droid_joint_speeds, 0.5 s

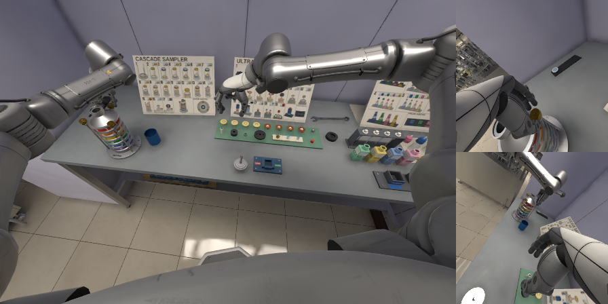R joints 79 63 -80 122 76 -44 22, 601 -101 1072, 0 0 -100, 51 86 0, 57, tips 13 14 134, 25 88 136, 7 88 135, -11 44 71. L joints 69 42 -65 61 45 -96 109, 803 400 1010, 0 0 -100, -21 -98 0, 30, tips 15 -27 134, 26 -74 136, 6 -74 135, -11 -44 71. Torso joints 794. Base. Camera 130 -12 1483, 58 -9 -81, -16 -99 0

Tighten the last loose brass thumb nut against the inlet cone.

[0.00, 0.00, 0.00, 0.00, 0.00, 0.00, 0.00, 0.45, 0.000, 0.000, 0.000, 0.000, 0.000, 0.000, 0.000, 0.000, 0.000, 0.000, 0.000, 0.000, 0.00, -0.02, -0.01, -0.03, -0.01, 0.02, -0.01, 0.85, 0.002, -0.015, 0.000, 0.000, 0.019, 0.000, 0.000, 0.015, 0.000, 0.000, 0.000, 0.000, 0.000, 0.000, 0.000, 0.000]
